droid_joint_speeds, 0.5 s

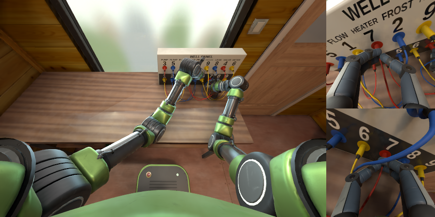R joints 23 25 97 47 -99 40, 718 -353 67, 84 0 -54, 25 -89 38, 0, tips 0 -7 143, 12 3 144, -12 9 147. L joints -37 43 85 10 -80 84, 718 -189 172, 84 0 -54, -25 -89 -38, 0, tips 0 7 143, 12 -6 144, -12 -11 147. Torso joints 445. Base. Head 0 56. Camera 107 -2 638, 55 0 -83, 0 -100 0

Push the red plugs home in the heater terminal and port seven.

[0.00, 0.00, -0.01, 0.00, 0.00, 0.00, 0.51, 0.000, -0.043, 0.003, 0.000, 0.036, 0.001, 0.000, 0.040, 0.001, 0.00, 0.00, -0.01, 0.00, 0.00, 0.00, 0.53, 0.000, 0.040, 0.002, 0.000, -0.032, 0.001, 0.000, -0.035, 0.001, 0.000, -0.001, 0.000, -0.001, 0.00, 0.00]
